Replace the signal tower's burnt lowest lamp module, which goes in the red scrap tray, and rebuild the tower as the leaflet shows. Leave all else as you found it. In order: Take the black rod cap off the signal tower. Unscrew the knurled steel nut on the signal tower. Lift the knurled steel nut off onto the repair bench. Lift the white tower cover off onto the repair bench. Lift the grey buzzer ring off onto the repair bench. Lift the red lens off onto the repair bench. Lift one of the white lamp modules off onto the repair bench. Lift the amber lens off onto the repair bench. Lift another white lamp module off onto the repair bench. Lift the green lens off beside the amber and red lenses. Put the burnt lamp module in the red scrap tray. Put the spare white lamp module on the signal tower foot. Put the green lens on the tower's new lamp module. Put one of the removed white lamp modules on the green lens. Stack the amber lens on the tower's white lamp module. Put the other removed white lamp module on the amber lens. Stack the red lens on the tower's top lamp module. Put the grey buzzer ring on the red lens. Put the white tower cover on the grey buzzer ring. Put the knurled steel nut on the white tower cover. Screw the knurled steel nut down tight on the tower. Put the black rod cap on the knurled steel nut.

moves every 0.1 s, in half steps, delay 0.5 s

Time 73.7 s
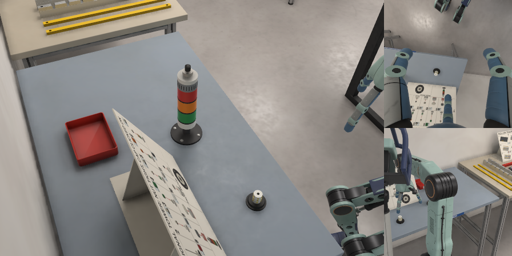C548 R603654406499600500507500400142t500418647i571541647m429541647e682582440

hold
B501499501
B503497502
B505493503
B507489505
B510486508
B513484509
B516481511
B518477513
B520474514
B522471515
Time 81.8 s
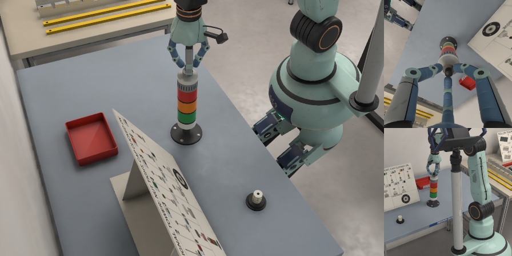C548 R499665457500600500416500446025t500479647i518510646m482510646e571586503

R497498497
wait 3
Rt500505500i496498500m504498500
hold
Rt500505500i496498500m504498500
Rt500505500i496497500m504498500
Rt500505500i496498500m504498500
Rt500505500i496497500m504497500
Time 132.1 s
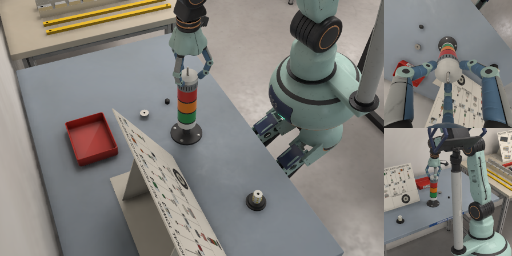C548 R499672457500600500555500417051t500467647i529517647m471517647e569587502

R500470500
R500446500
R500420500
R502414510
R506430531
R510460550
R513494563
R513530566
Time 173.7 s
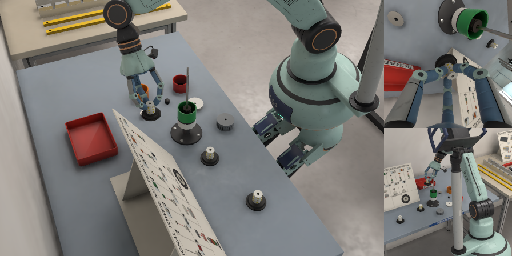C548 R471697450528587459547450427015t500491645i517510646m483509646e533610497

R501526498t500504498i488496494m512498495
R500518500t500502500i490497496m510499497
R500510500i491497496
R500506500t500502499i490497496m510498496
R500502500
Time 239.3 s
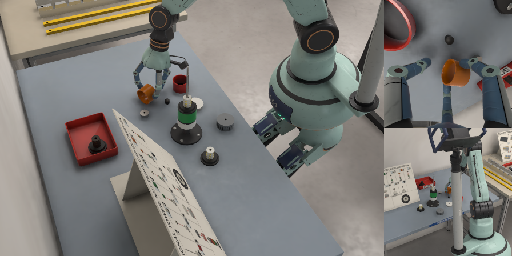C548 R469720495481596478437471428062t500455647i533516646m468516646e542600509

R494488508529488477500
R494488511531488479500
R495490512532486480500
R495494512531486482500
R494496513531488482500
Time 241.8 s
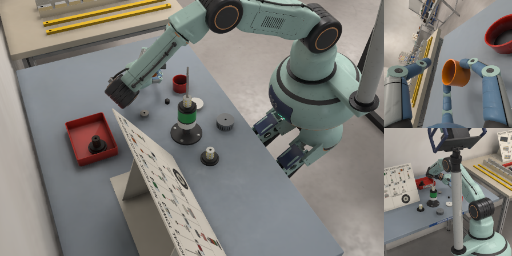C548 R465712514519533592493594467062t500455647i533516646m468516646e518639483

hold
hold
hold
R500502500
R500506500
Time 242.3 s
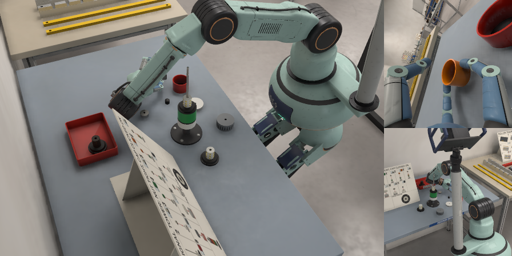C548 R465721514518531593494595470062t500455647i533516646m468516646e516647482

R500508500
R500510500
R500500500
hold
hold
hold
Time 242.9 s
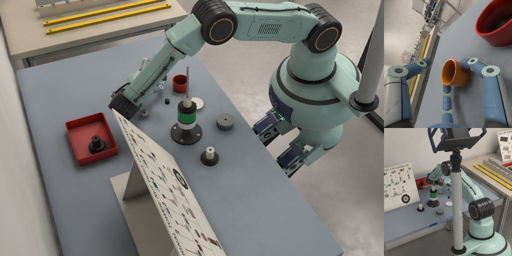C548 R465721514518531593494595470062t500455647i533516646m468516646e515648482

hold
hold
R500496500
R500494500
hold
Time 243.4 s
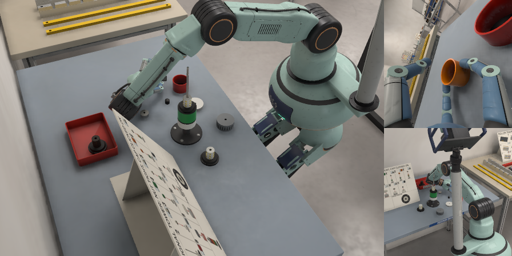C548 R465722514518531593494595470062t500455647i533515646m468514646e515648482

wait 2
Ri494499499m506500499
Ri499500500m501500500
Rt500498500i502501500m498501500
Rt500501500
Rt500502500
Rt500503500
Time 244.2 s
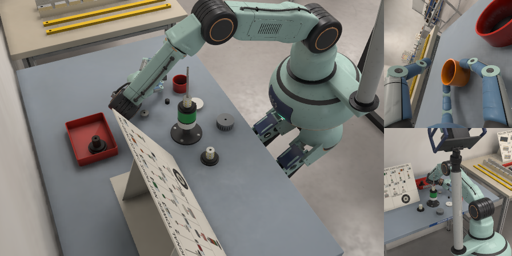C548 R465721514518531593494595470062t500455647i533515646m468515646e516647482

Ri504503500m496504500
Ri503504500m496505500
Ri502504500m497505500
Ri501503500
hold
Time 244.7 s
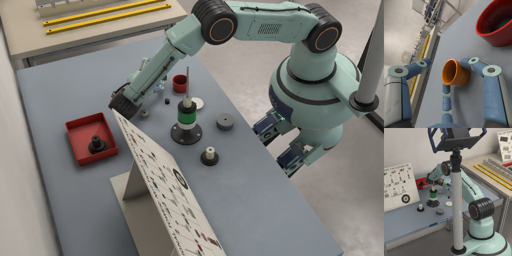C548 R465721514518531593494595470064t500456647i535516646m466516646e516648482

R500498500t500489500i510507500m490507500
Rt500488500i510507500
R500496500
R500494500
Rt500499500
R500496500
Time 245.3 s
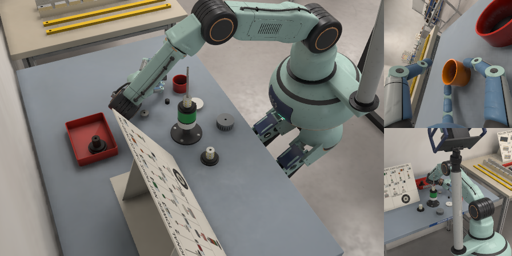C548 R465721514518531593494595470071t500457647i538521646m462521646e516647482

R499490492
R497478479
R496468471499500502500
R494462469494500501500
R495464475486500501500
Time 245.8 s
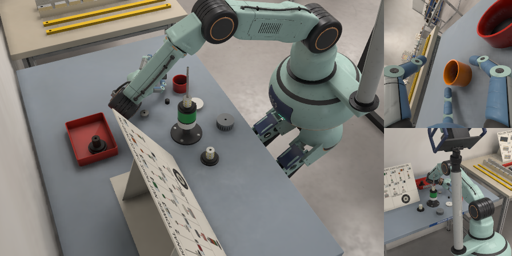C548 R465720514518531593494595470093t500445647i547527646m453527646e516647482

R496472489475502505500
R502480501466502506500
R502482507464500506500
R501484508465500507500
R501484511464502509500
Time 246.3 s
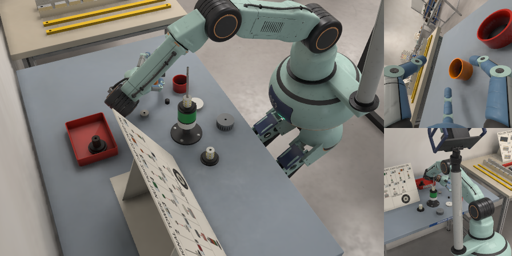C548 R464714509518533593494594468093t500445647i547527646m453527646e518644480

R501486514462502508500
R503490515464500506500
R501492514464500506500
R501494514464500506500
R501496514462502508500
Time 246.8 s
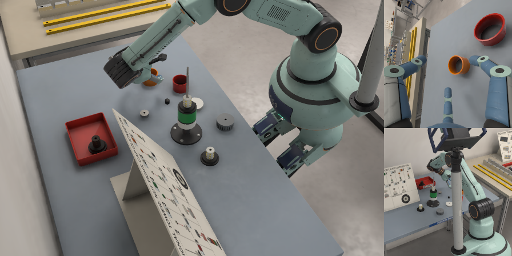C548 R464709509515561578488579440093t500445647i547527646m453527646e523628486

R501500514464502506500
R503502513464500506500
R503502513465500507500
R503502513464500509500
R501502511464500506500
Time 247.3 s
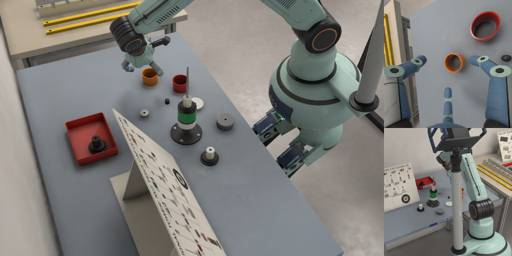C548 R465707512510585552484553417094t500445647i547527646m453527646e530613496

R501502511466500506500
R500502510472500505500
R502504507478500505500
R501502506485500503500
R500502503490500502500
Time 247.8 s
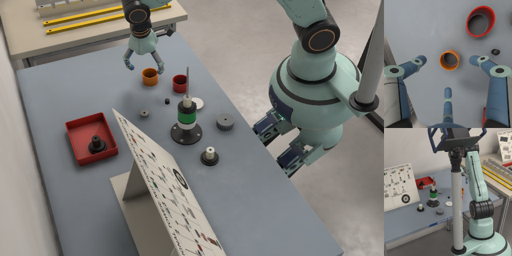C548 R465708514504598522481522404094t500445647i547527646m453527646e537605505

hold
hold
hold
hold
hold
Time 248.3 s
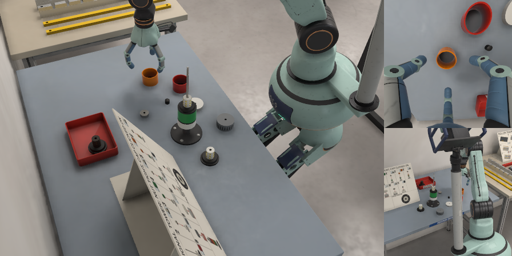C548 R465709516501600501481501402094t500445647i547527646m453527646e539602511

R502498504494500501500t500505500i496497500m505497500
R504496508489500501500
R503492515479500503500t500505500i496497500
R505490519472500505500t500504500i495498500m504497500
R505492522469500506500t500501500i499500500m501499500
R506496524469500506500t500505499i493496499m507496499
R505502525475502505500t500503500i498499500m502499500
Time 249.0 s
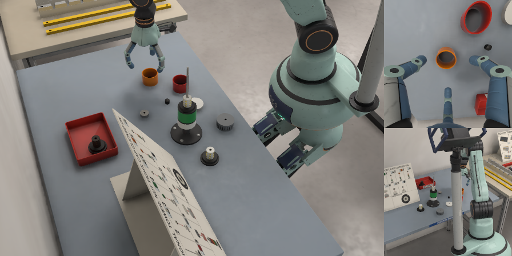C548 R465709516500600498481498402092t500446647i547527646m453527646e539602512

R505508522486502504500t500507499i491495499m509495499
R503516513494500501500t500500501i501501501m499501501
R501518506t500499500
R500512500
Ri502501500
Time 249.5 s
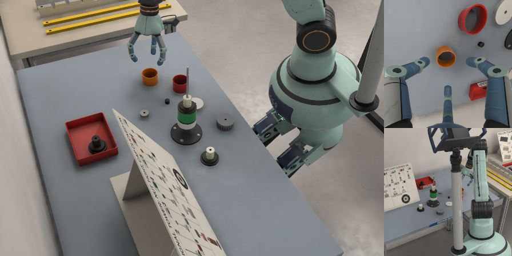C548 R466707519496597477482477404081t500451647i542524646m459524646e540601519

Rm499501500
hold
R500504500
R500520500
R503540500
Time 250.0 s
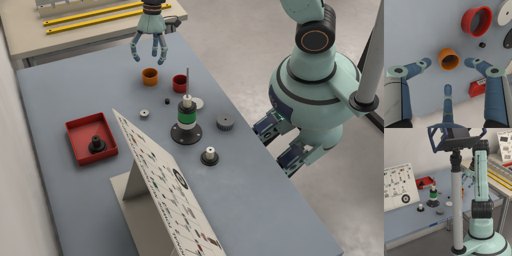C548 R467710523494595468482468407074t500454647i539523647m461522647e539602522

R503550500
R501550498
R501540498
R500524500
R499510502
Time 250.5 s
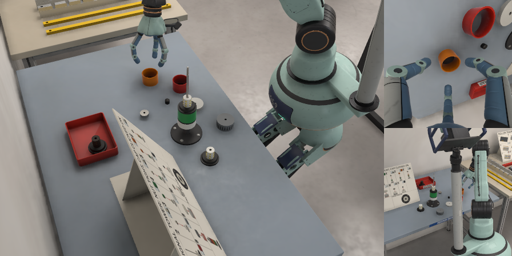C548 R467713523494595468482468407076t500454646i540523647m461523647e538603522

R500502500
hold
hold
Ri492495500m508495500
Ri496497502m504497502
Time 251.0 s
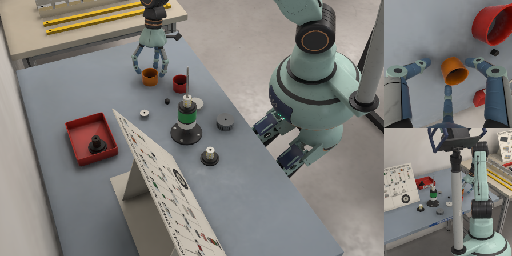C548 R467723523495595468482468407076t500454646i540523647m461523647e533608523

Ri490494498m510494498
Ri489494498m511494498
Ri489494497m511494497
Ri489496497m511496497
Ri488498497m512498497
hold
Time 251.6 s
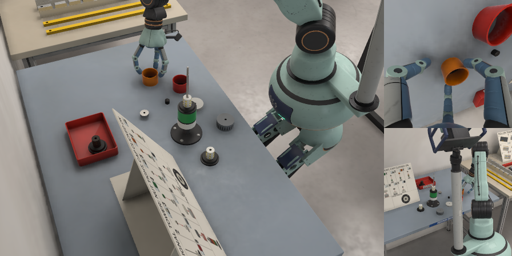C548 R467724523494595468482468407069t500454646i536521647m465520647e533608523

hold
R500482500
R500460500
R502432494
R508414484500498500500
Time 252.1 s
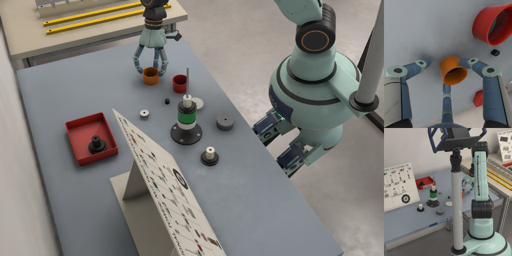C548 R467723523494595468482468407064t500454646i533516646m467516646e533608523

R514406467500490500500
R520410454500484500500
R523418444498478499500
R528422438498474499500
R529424433498470499500
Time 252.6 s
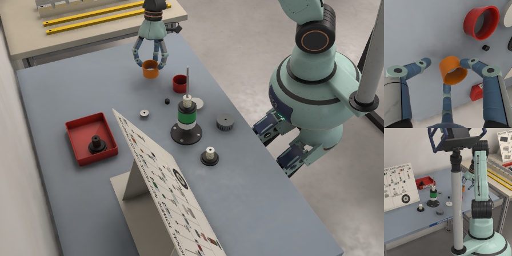C548 R468713522494595468482468407064t500454646i533516646m467516646e537604522

R531424432500470500500
R529424433500472500500
R529424433498472499500
R529426433498472499500
R529428431498472499500
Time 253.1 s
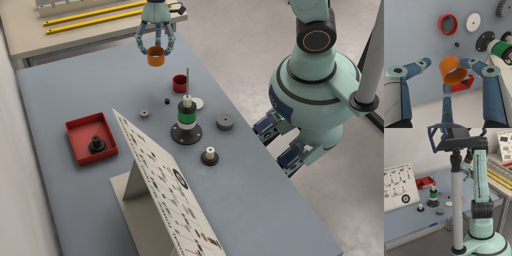C548 R474690508500595468499468405064t500454646i533516646m467516646e550594515

R530430429498472499500
R533432426498472499500
R535444420498472499500
R538458417498472499500
R535480423498476499500
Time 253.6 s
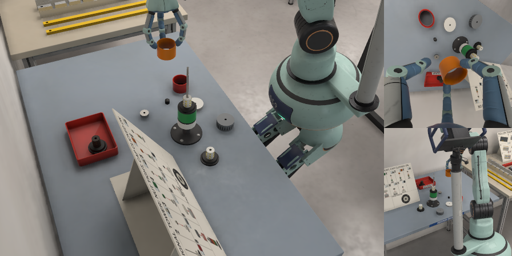C548 R483669490508595470524469408064t500454646i533516646m467516646e561589510

R529498433498482499500
R518512460
R508516484498498499500
R504512495
hold
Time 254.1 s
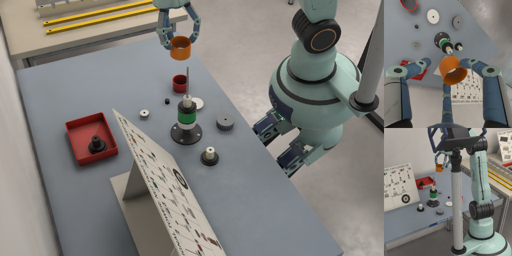C548 R492655471515595472545469416064t500454646i533516646m467516646e566587506

hold
hold
R498522499497500497500
R498548499495500496500
R497574500497500497500
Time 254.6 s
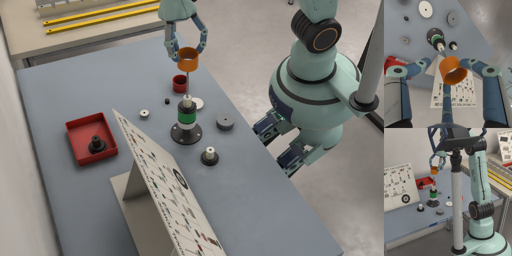C548 R497657461518595473552468421064t500454646i533516646m467516646e567587505

R500590500
R500602500
R500600500500500500500
R502586501
R502564501
R500544500
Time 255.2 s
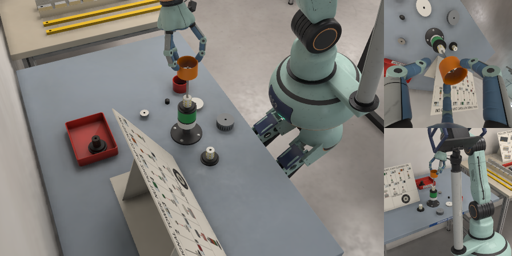C548 R496666461520594471551465421064t500454646i533516646m467516646e564588504

R500528500
R500516500
R500510500
hold
hold
